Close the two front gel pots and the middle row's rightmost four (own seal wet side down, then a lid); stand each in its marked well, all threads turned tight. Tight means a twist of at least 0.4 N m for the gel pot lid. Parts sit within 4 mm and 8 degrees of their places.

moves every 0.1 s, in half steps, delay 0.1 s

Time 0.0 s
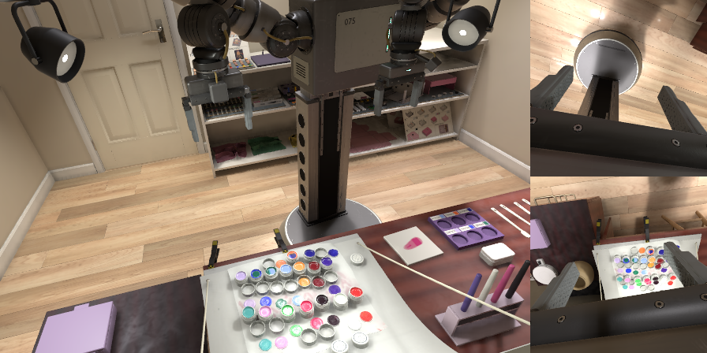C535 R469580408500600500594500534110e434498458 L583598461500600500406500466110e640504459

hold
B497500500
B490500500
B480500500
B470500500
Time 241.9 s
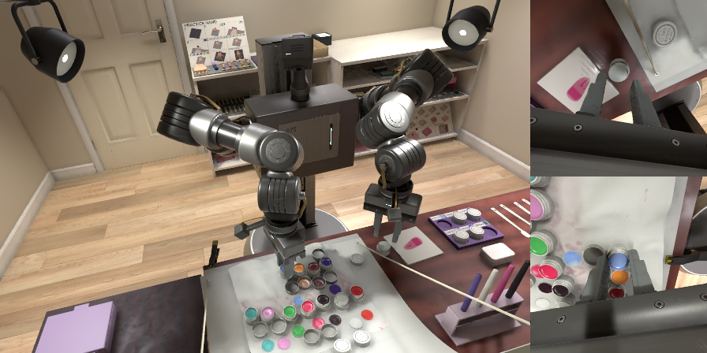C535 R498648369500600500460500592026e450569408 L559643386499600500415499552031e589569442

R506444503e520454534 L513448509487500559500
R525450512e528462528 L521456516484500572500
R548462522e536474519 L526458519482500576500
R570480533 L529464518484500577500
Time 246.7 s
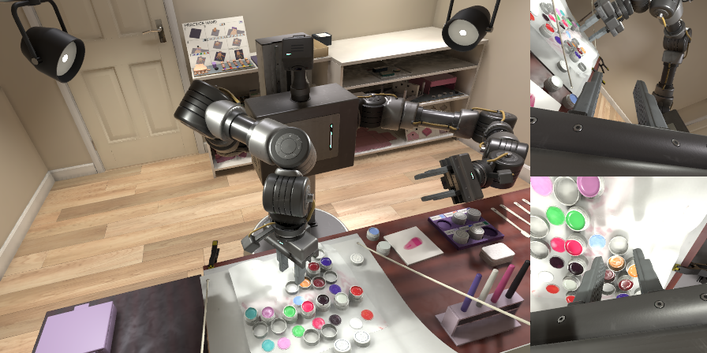C535 R501644361500600499434500575037e460566411 L579619398403500477483429568041e669627478

hold
hold
hold
R500518500500502500500
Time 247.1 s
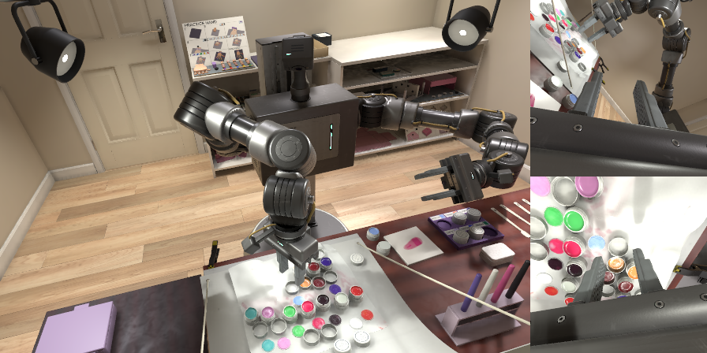C535 R501645361500600499434500575037e460566410 L579619398403500477483429568041e669627478

R500536500
R499544499500502500500
R499540499500502500500
R499528501
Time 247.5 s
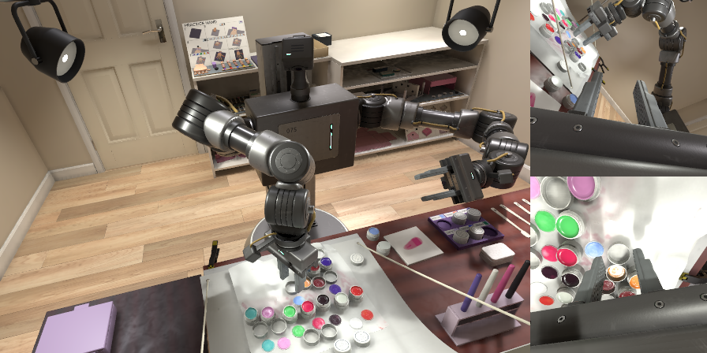C535 R501651361500600499435500576037e459569408 L579619397403500477483429568041e669627478

R499522501
hold
R500504500
hold
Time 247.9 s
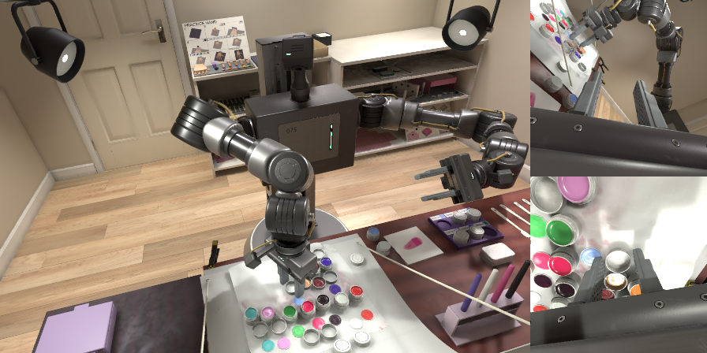C535 R501655361500600499435500576037e458572406 L579619398403500477483429568041e669627478

R500500500500500500490
R500500500
hold
hold
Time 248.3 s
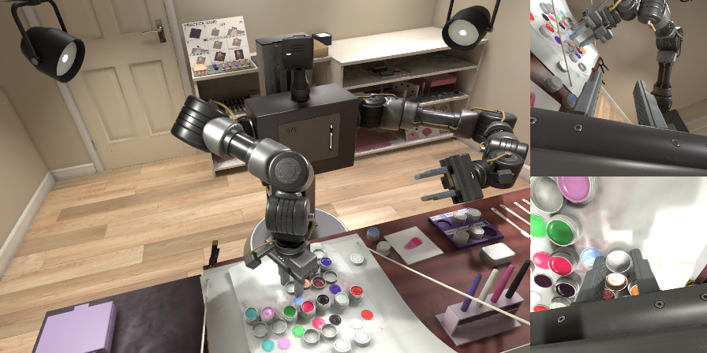C535 R501655361500600499435500576031e458572406 L579619398403500477483429568041e669627478

hold
hold
hold
hold
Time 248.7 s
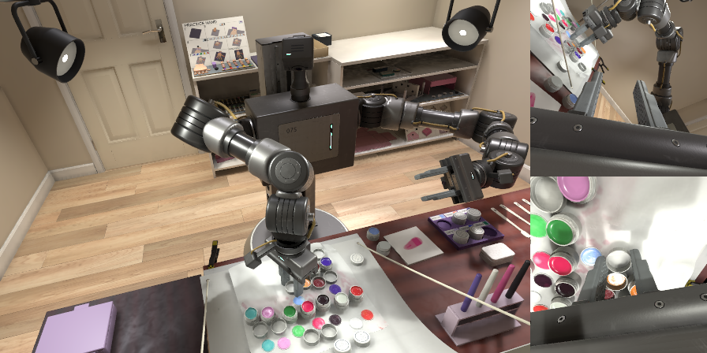C535 R501655361500600499435500576030e458572406 L579619398403500477483429568041e669627478

R500492500 L476500494
R500482500 L453500490
R500468500 L441500487
R499456501 L444498487
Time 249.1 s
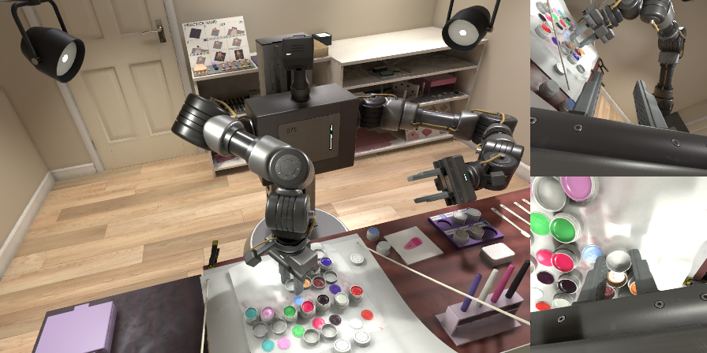C535 R501653361500600499435500576030e458571407 L573619396403500477484429568041e668628475

R500446500 L453498490
R504442501501500499500 L464498492
R520444510502498486500 L480500495
R539448522501496472500
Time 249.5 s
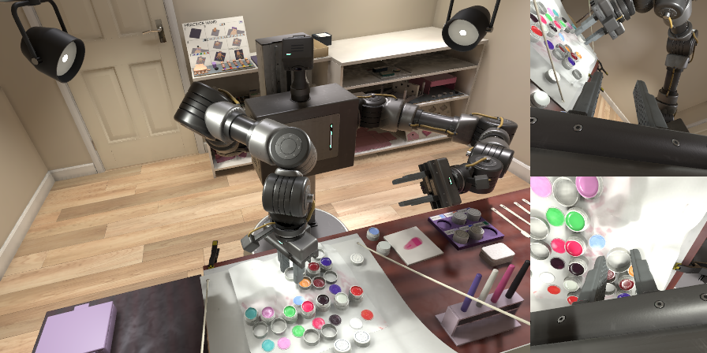C535 R502642361501600500435501576030e460566410 L564619394403500477484429568041e664628469

R557452533503492452500
R571456540505490437500e384528494
R577460546507488430500
R579464550506488427500
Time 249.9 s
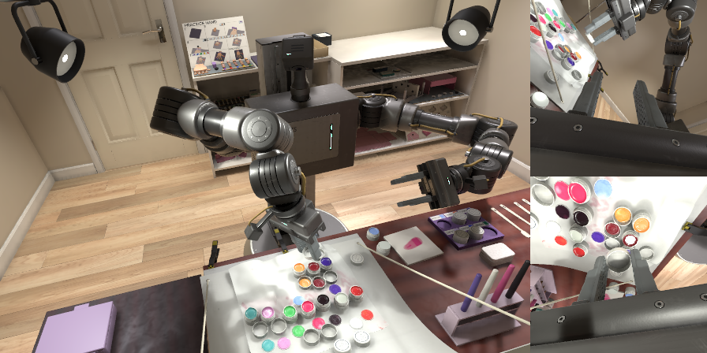C535 R514633368534594503435521573030e446567411 L564619394403500477483429568041e664628468

R579468550506488427500
R578470551506488427500
R578472551506488427500
R578470551506490427500e449614478
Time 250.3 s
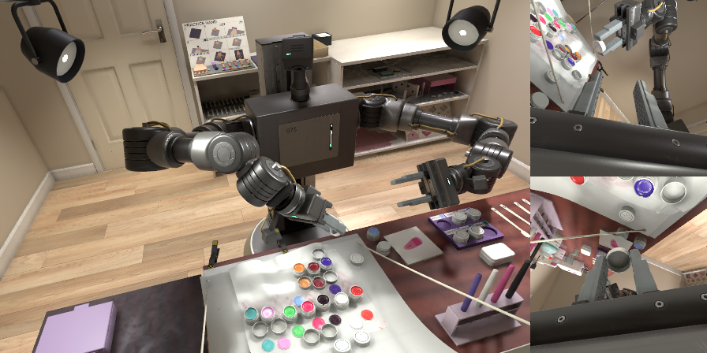C535 R530627378573567511446548569030e425584406 L564619394403500477483429568041e664628468

R576470550508490426500e468614479
R576472547506488427500
R570476539505490432500
R565480532506490440500
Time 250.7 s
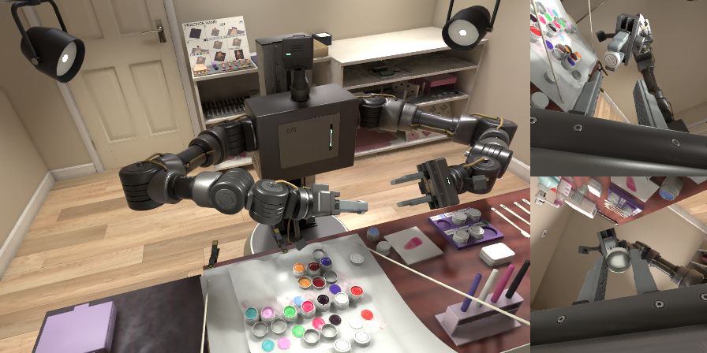C535 R547620389596520520471568568030e420611400 L564619394403500477483429568041e664628468

R553486521505494459500
R542494514503498476500
R526496507
R510500504
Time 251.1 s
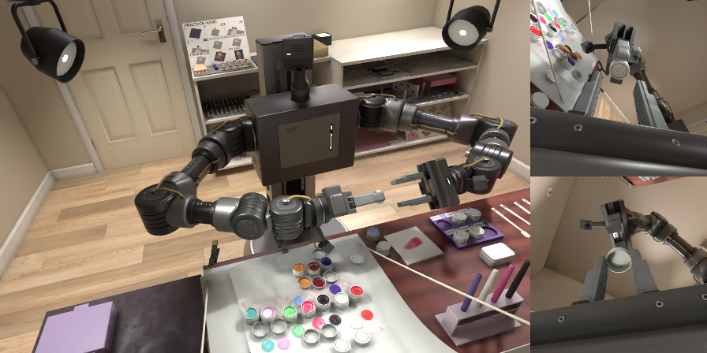C535 R555619392597501523483571569030e425621397 L564619394403500477483429568041e664628468

hold
hold
hold
L476498497
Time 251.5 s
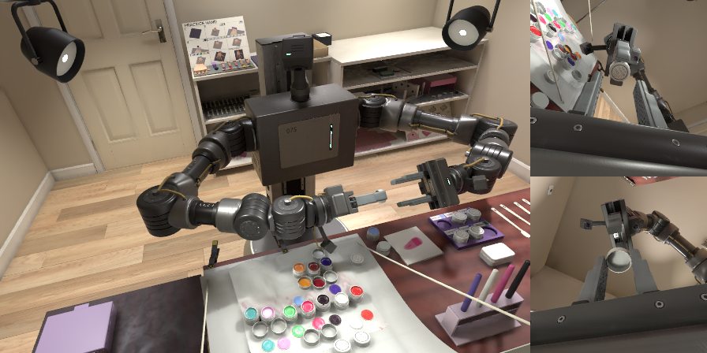C535 R555618392597500523484571569030e426622397 L564619394403500477483429568041e664628468

L453498492500502500500
L447498490e476492464
L460498491
L479498497
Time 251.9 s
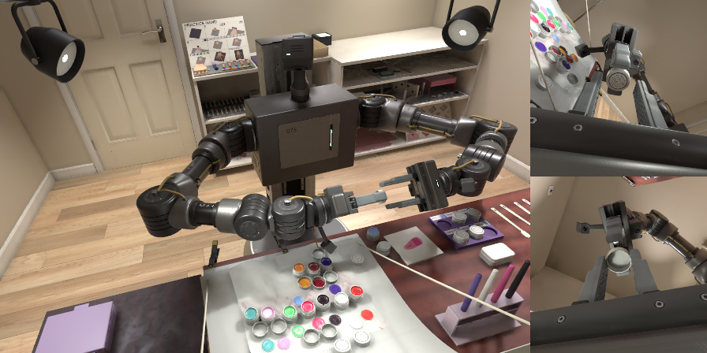C535 R555619392597500523484571569030e426622397 L555618392403500478484429569041e660627462

hold
L500500500
hold
L500500500500500500460
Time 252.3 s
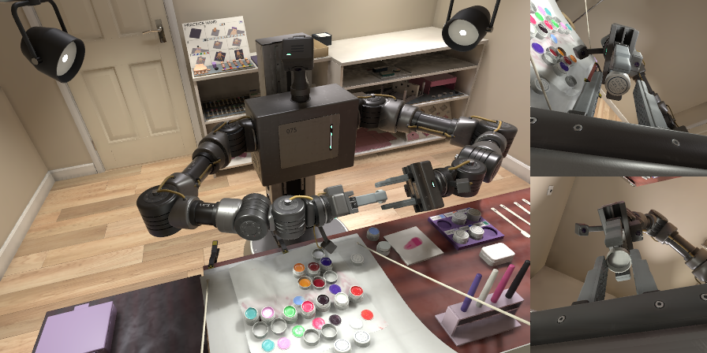C535 R555618392597500523484571569030e426622397 L554618392403500477484429569041e659627462

hold
hold
hold
hold
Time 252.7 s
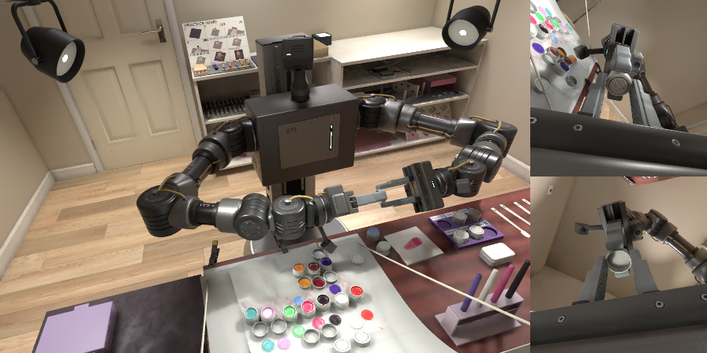C535 R555618392597500523484571569030e426622397 L554618392403500477484429569030e659627462

hold
hold
hold
R500500500500500500511
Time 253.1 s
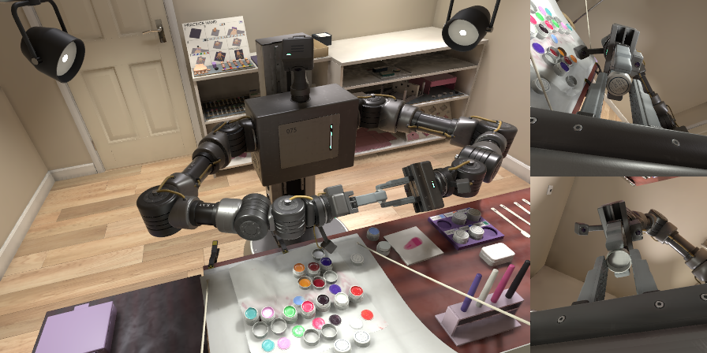C535 R555618392597500523484571569030e426622397 L554618392403500477484429569030e659627462

hold
hold
R500500500
R490500496
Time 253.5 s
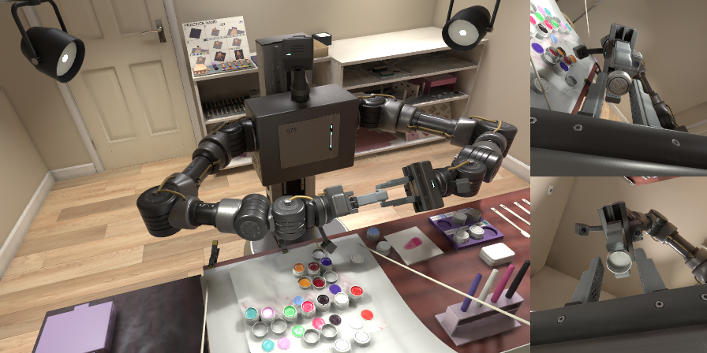C535 R555619392597500523484571569041e426622397 L554618392403500477484429569030e659627462

R471500493
R451500491497500500500 L510504501501500490500
R436502490494500500500e446494524 L527510506506500473500
R437504492477502498500 L540516507510500453500
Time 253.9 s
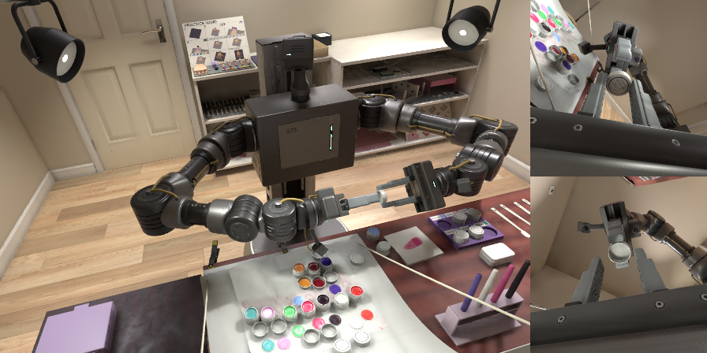C535 R549619390597500523484571568041e422623399 L556619392403504478481429568030e659626462

R450508498448504498500 L538528502515500436500
R462514503426506501500 L525538493518500424500
R468514509419506500500e466466523 L508542485517500421500
R469516510416508500500 L495540485519500420500
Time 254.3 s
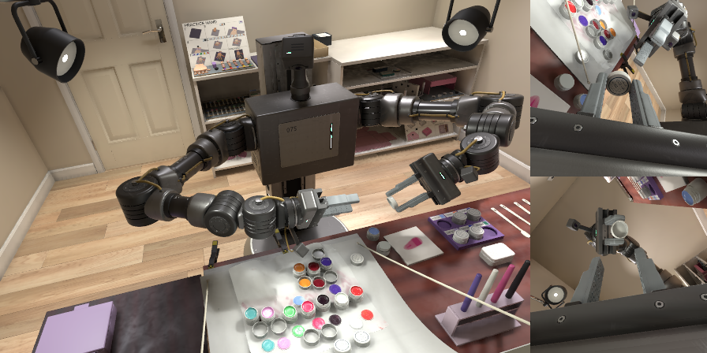C535 R539621390598508518486592538041e412619403 L562625392414547480452437561030e658606462

R472516513418508498500 L489538485519500420500e367356450
R474516514416508500500 L489534485517500418500
R477520517416508500500 L492532485517500418500
R480518517418508498500 L494532486517500418500
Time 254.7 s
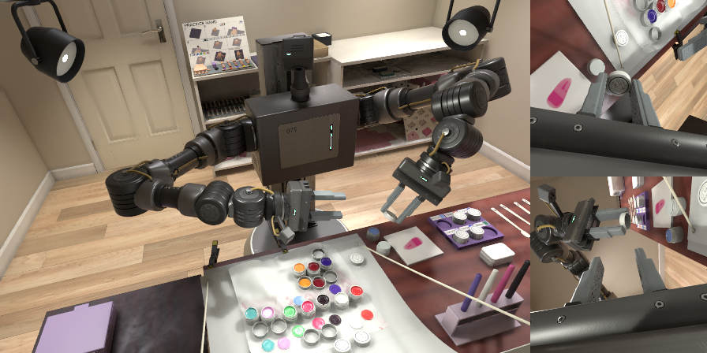C535 R533624393599514506488597481041e405615408 L561632389451587490424464555030e634578453

R481518518418508498500 L495532487517500418500
R480518519416508500500e477508520 L494532489512500436500
R481518521419508500500e475512518 L491534492505500464500
R485516519418508501500e480522517 L495534493502500486500
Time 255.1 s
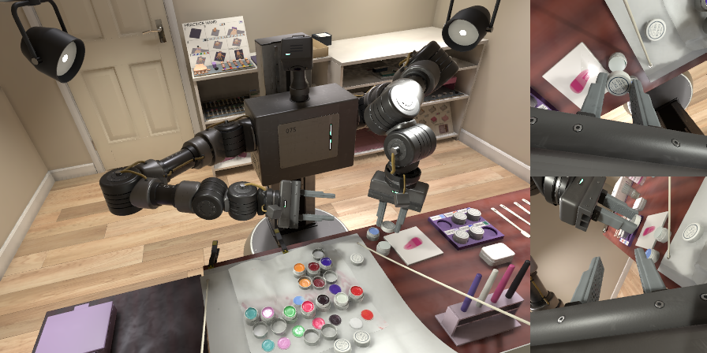C535 R529628396599512493486572432041e399616412 L559638386497600500415498552030e593565445

R487516520418506501500e484532515 L500522497
R484514521418506498500e481536515 Le499502499
R481514524418506498500
R485512519436506499500
